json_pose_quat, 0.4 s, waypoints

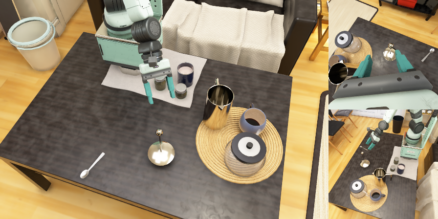R 401 279 306, 54 36 -76, 56 -83 1, 66. Camera 922 465 1047, -53 -18 -83, -28 96 -3
{"arm": {"position": [0.401, 0.279, 0.306], "rotation": [0.097, -0.896, -0.277, -0.333], "gripper": 0.066}}

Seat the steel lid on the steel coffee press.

{"arm": {"position": [0.453, 0.274, 0.256], "rotation": [0.101, -0.896, -0.276, -0.332]}}
